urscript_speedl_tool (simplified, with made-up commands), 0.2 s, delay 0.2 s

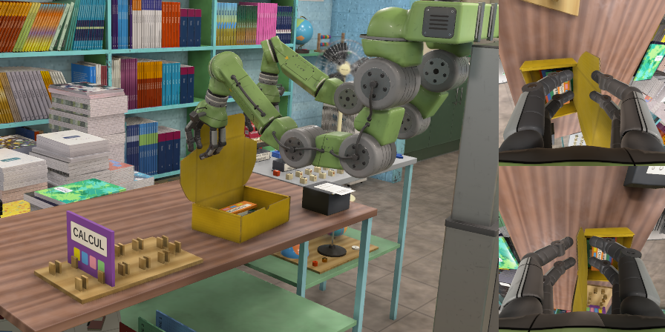R 50 413 2072, -13 99 2, 78 11 -62, 23, tips 18 -20 146, 18 19 146, -18 19 146, -18 -19 146. L -115 421 1785, -24 94 25, -77 -34 54, 26, tips 18 21 147, 18 -21 147, -18 -21 146, -18 21 147. Base. Camera 675, 1 25 97, 100 -4 0

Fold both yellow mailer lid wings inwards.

right: speedl(in_tool([-0.003, 0.000, 0.001, 0.00, -0.03, -0.05]), a=5)
right: rq_move(203)
right: set_thumb([0.000, 0.000, 0.000])
right: set_index([0.000, 0.000, 0.000])
right: set_middle([0.000, 0.000, 0.000])
right: set_ring([0.000, 0.000, 0.000])
left: speedl(in_tool([0.001, 0.049, 0.004, 0.27, -0.01, -0.02]), a=5)
left: rq_move(203)
left: set_thumb([0.000, 0.000, 0.000])
left: set_index([0.000, 0.000, 0.000])
left: set_middle([0.000, 0.000, 0.000])
left: set_ring([0.000, 0.000, 0.000])
set_base([0.000, 0.000, 0.00])
